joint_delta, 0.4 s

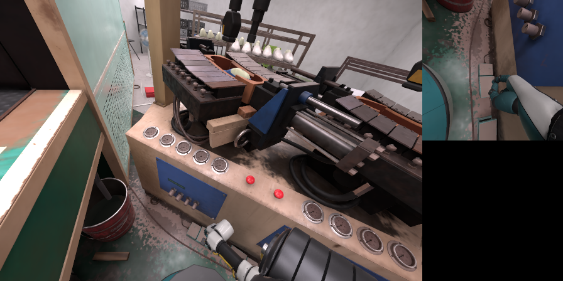R joints -6 12 73 11 -42 12, 223 -329 296, -42 10 -90, 87 -22 -43, 0, tips 33 78 95, 29 110 121, 5 41 64, -10 38 59, -22 37 54. Torso joints 159. Base. Head -43 31. Camera 173 -65 1250, 48 -58 -66, -66 -73 16

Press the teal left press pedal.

R497507552499491514500t499500500i500500500m500499501r500500500l500500500 T459 B500500500 E501500
